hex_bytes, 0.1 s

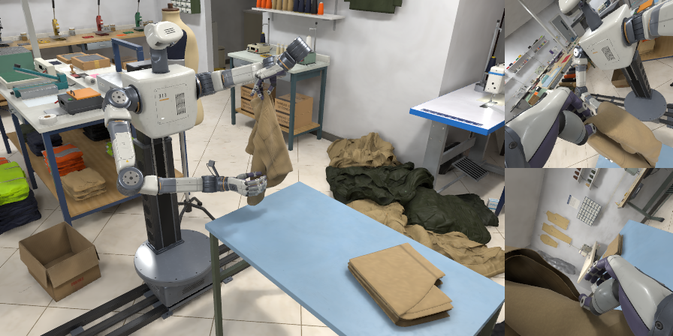R 34 786 1445, 91 -18 38, 39 0 -92, 30, tips 15 27 123, 21 71 125, 4 73 125, -13 73 121, -27 75 109. L 39 472 1529, -14 99 0, 99 14 -4, 0, tips 16 -33 123, 21 -47 125, 3 -44 124, -12 -47 122, -28 -88 110. Base. Camera 1725, 0 46 89, 100 0 0

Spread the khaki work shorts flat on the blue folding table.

8027FC85B7C3818808A4E7FF7D48038008008008007E0804800800800800800800800800800800800800FFF800800800800800800800800800800800800800800800800800800
